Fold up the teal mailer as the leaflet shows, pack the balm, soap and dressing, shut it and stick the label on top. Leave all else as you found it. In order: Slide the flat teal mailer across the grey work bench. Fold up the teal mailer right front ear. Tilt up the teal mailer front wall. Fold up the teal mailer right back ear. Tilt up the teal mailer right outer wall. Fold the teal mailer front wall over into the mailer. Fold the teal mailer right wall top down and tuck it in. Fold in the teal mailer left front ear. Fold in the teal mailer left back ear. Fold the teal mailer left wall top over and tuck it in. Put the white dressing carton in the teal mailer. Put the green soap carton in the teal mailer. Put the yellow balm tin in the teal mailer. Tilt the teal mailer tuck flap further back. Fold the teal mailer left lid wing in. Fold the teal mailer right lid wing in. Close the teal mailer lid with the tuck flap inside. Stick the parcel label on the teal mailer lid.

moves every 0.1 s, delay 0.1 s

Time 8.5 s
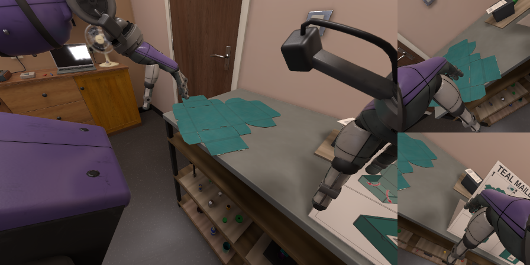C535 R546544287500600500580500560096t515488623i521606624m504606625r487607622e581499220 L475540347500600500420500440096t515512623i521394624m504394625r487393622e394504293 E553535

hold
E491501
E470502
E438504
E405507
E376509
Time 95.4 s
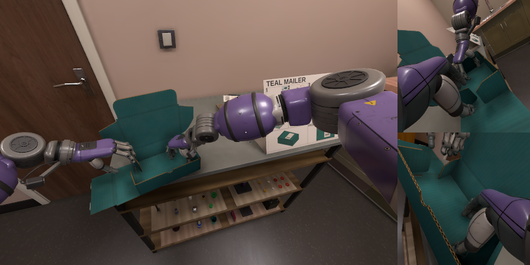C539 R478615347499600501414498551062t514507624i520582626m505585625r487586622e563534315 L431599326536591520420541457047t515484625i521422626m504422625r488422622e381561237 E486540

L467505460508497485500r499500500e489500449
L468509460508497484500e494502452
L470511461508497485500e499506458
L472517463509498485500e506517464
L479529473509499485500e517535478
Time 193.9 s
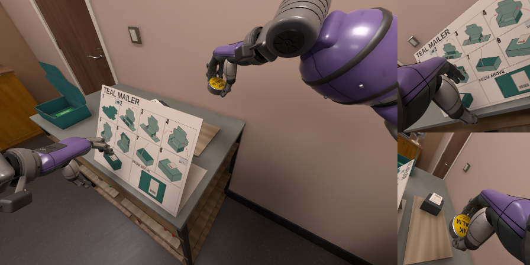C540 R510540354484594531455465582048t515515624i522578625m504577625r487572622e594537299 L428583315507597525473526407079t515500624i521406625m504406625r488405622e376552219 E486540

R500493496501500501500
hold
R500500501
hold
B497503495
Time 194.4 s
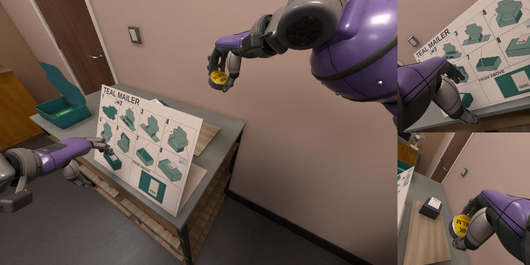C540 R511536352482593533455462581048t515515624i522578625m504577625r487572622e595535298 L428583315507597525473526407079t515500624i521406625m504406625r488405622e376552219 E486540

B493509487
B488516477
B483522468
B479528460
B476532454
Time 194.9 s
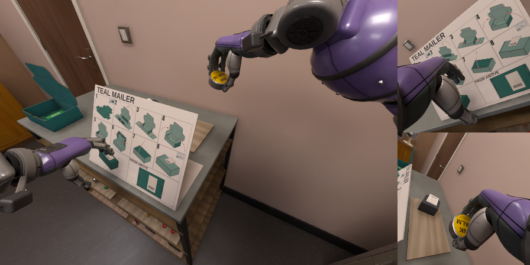C540 R511537352482593533455462581048t515515624i522578625m504577625r487572622e595535298 L428583315507597525473526407079t515500624i521406625m504406625r488405622e375552219 E486540

B475535450
B473536447
B473537446
B473537446
B475535449
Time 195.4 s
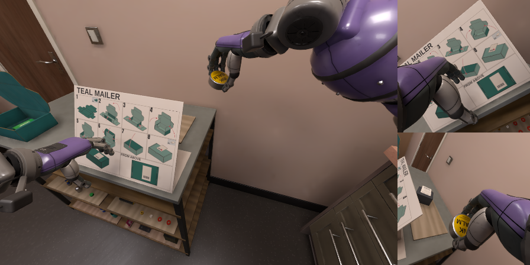C540 R511536352482593533455462581048t515515624i522578625m504577625r487572622e595535298 L428583315507597525473526407079t515500624i521406625m504406625r488405622e375552219 E486540

B477531455
B480527460
B484521468
B488515477
B493509488
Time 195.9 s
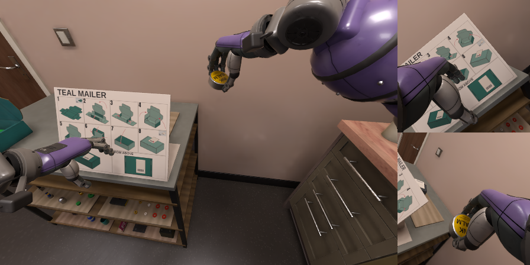C539 R511536352482593533455462581048t515515624i522578625m504577625r487572622e596535298 L428583315507597525473526407079t515500624i521406625m504406625r488405622e376552219 E486540

hold
hold
B501501500
B501504499
B501506498
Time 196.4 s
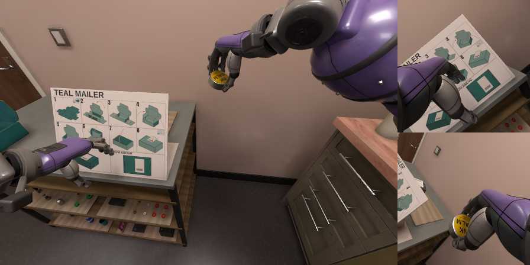C540 R511537352482593533455462581048t515515624i522578625m504577625r487572622e595535298 L428583315507597525473526407079t515500624i521406625m504406625r488405622e375552219 E486540

B501508498
B501509498
B502510498
B502511498
B503513498
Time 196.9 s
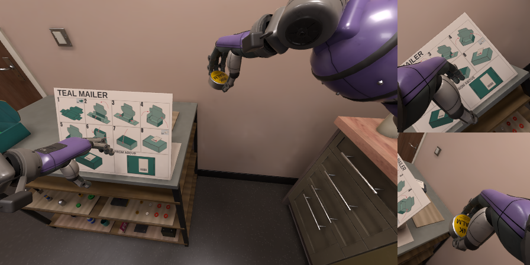C540 R511536352482593533455462581048t515515624i522578625m504577625r487572622e595535298 L428583315507597525473526407079t515500624i521406625m504406625r488405622e375552219 E486540

B503514498
Rt502518497i498488498m501495499 B503516497
B503517496
B503518496
B504519496
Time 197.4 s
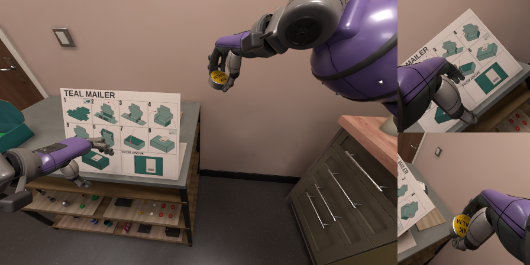C540 R511536352482593533455462581048t516515624i520578625m504577625r487572622e596535298 L428583315507597525473526407079t515500624i521406625m504406625r488405622e376552219 E486540

B504521496
B505522496
B505524496
B505525495
B505526495
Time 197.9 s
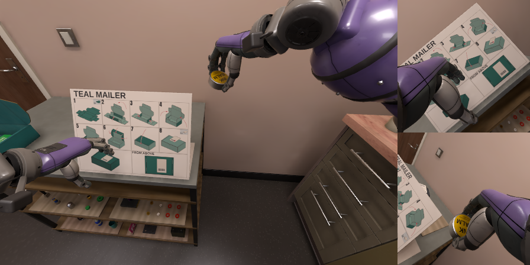C540 R511536352482593533455462581048t516515624i520578625m504577625r487572622e595535298 L428583315507597525473526407079t515500624i521406625m504406625r488405622e375552219 E486540

B505527495
Rt500518497 B505528495
B506529494
B506530494
B507532494
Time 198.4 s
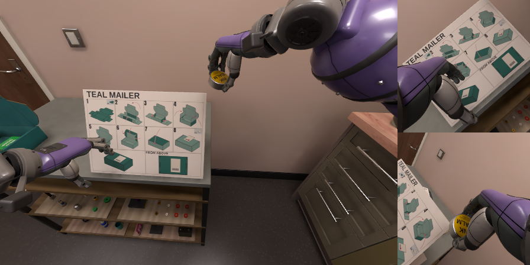C540 R511536352482593533455462581048t515515624i520578625m504577625r487572622e595535298 L428583315507597525473526407079t515500624i521406625m504406625r488405622e375552219 E486540

B507532494
B507533494
B506534493
B507535493
B507536493
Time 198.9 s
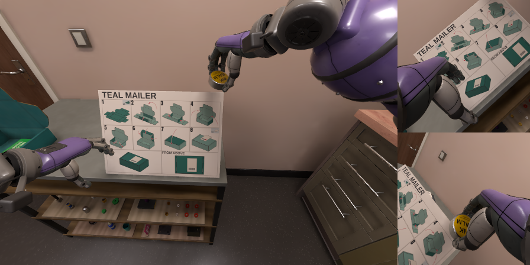C540 R511536352482593533455462581048t515515624i520578625m504577625r487572622e595535298 L428583315507597525473526407079t515500624i521406625m504406625r488405622e375552219 E486540

B507536493
B508537493
B508538493
B508539492
B508539492
